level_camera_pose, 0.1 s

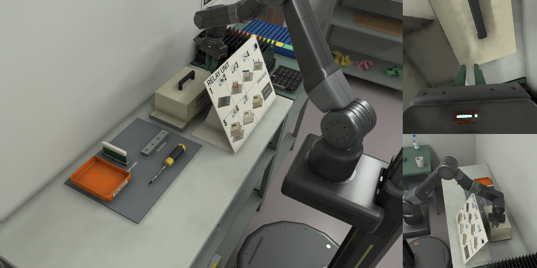R 79 785 1253, -5 100 -6, -69 1 72, 19. Base. Camera 934, 4 68 74, 100 -5 0
R520696563495600494431501572019 B500500500

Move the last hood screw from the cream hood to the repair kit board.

R524703570495600495435500576019
